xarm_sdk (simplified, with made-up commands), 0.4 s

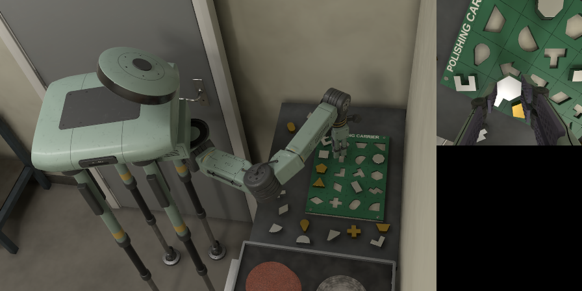R 716 0 78, -1 1 -100, 24 -97 -1, 36. Base. Camera 557 -1157 1578, -14 63 -76, 98 -2 -19
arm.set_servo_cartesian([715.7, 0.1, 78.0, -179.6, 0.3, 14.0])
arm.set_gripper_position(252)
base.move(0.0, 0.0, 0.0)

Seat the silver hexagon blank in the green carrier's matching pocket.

arm.set_servo_cartesian([788.2, -55.3, 73.7, -180.1, -0.2, 14.5])
arm.set_gripper_position(213)
base.move(-0.1, -0.1, 0.0)
